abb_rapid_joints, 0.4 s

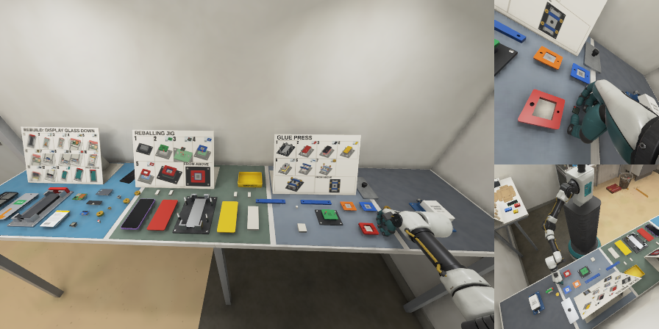R joints 5 56 68 57 -43 7, 424 -652 -4, 5 6 -100, 91 -40 2, 10, tips 17 29 106, 18 64 108, 6 43 74, -10 40 66, -22 39 59. Torso joints 363. Base. Camera 90 -21 657, 79 -14 -60, -17 -99 0
MoveAbsJ [4.8,56.4,68.4,56.8,-42.8,7.3], vmax, fine, tool0;
g_MoveTo 9.7;
Set_thumb [17.3,29.0,106.2];
Set_index [18.0,64.1,108.0];
Set_middle [6.2,43.3,73.9];
Set_ring [-9.6,40.5,65.9];
Set_little [-21.5,39.2,59.4];
Set_torso [362.9];
Set_base [0.0,0.0,0.0];

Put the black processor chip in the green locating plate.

MoveAbsJ [4.9,56.2,68.2,56.8,-42.7,7.2], vmax, fine, tool0;
g_MoveTo 1.2;
Set_thumb [17.2,33.5,106.2];
Set_index [18.0,55.5,107.9];
Set_middle [6.2,43.3,74.1];
Set_ring [-9.6,40.5,66.0];
Set_little [-21.4,39.2,59.5];
Set_base [-0.1,0.0,0.0];
